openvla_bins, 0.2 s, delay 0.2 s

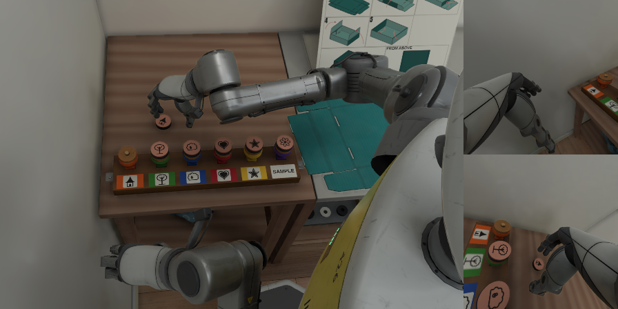R -144 -90 1020, -7 53 85, -90 -41 18, 67, tips 12 9 134, 25 92 135, 7 92 135, -11 43 71. L -164 191 796, -10 18 98, 99 1 10, 104, tips 9 10 133, 25 -112 135, 6 -113 135, -11 -113 131. Base. Camera 1718, 7 -51 -86

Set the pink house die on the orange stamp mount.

118 126 151 129 132 134 167 128 128 128 128 128 128 128 128 128 128 128 128 128 128 128 128 128 128 255 128 128 128 128 128 128 128 128 128 128 128 128 128 128 128
